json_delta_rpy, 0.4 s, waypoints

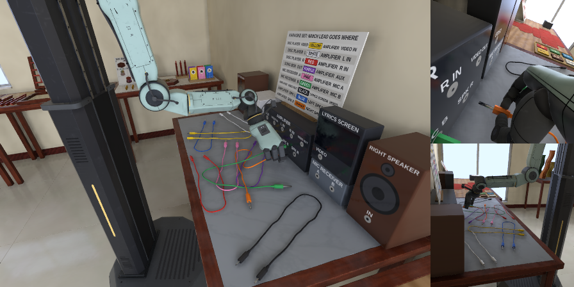R 563 -5 834, 28 7 -96, 23 -97 0, 2, tips 23 40 128, 24 68 130, 8 54 75, -14 52 66. Base. Camera 366 -714 1310, -5 87 -49, 100 3 -6

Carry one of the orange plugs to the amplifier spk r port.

{"arm": {"position": {"x": 8.2, "y": 0.8, "z": -2.5}, "rotation": {"roll": 0.5, "pitch": -1.0, "yaw": 0.2}, "grip": 0.00, "thumb": {"thumb_x": 2.0, "thumb_y": 7.8, "thumb_z": -3.4}, "index": {"index_x": 1.2, "index_y": -7.5, "index_z": -4.2}, "middle": {"middle_x": 0.0, "middle_y": 0.0, "middle_z": 0.3}, "ring": {"ring_x": 0.0, "ring_y": 0.0, "ring_z": 1.0}}}
